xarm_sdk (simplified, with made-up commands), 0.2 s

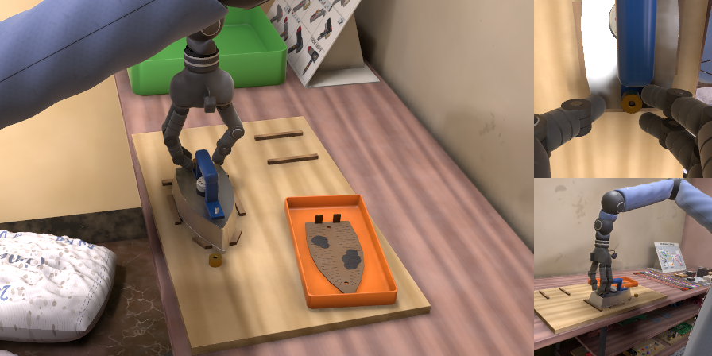R 604 -29 88, 0 1 -100, -98 19 0, 34, tips 0 -29 177, 15 27 178, -15 28 178. Base. Camera 221 -1218 830, 33 78 -53, 93 -38 3
arm.set_servo_cartesian([604.4, -28.7, 88.2, 179.9, 0.6, -101.1])
arm.set_gripper_position(190)
arm.move_thumb(0.0, -28.9, 176.7)
arm.move_index(15.2, 27.4, 178.1)
arm.move_middle(-15.2, 27.8, 178.3)
base.move(0.0, 0.0, 0.0)

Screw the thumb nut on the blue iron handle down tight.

arm.set_servo_cartesian([599.0, -32.5, 89.0, 179.8, 0.6, -100.1])
arm.set_gripper_position(71)
arm.move_thumb(0.0, -16.9, 176.7)
arm.move_index(15.2, 15.4, 178.1)
arm.move_middle(-15.2, 15.8, 178.3)
base.move(0.1, 0.0, 0.0)
